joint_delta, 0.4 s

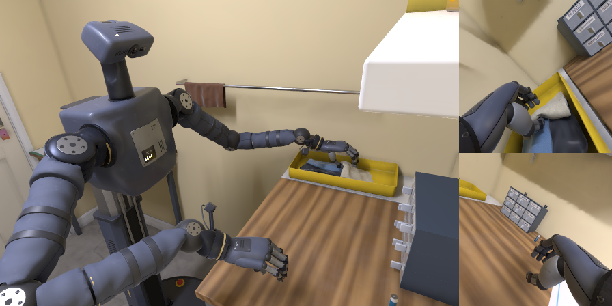R joints 56 57 -81 123 7 -47 80, 535 -132 219, 37 25 -90, 88 22 42, 32, tips 15 24 124, 21 70 125, 4 70 126, -13 70 122, -28 72 109. L joints 22 41 -5 77 43 -30 -8, 681 479 196, 53 8 -84, -85 2 -53, 30, tips 15 -24 124, 21 -70 125, 4 -70 125, -12 -70 122, -27 -73 109. Torso joints 756. Base. Camera 676 -590 768, -40 81 -44, 91 41 -8

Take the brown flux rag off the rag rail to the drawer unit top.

Rt500500500i500499500m500500500r500499500l500500500 L442515535560498505525501t500500500i500500500m500500500r500500500l500499500 B500500500
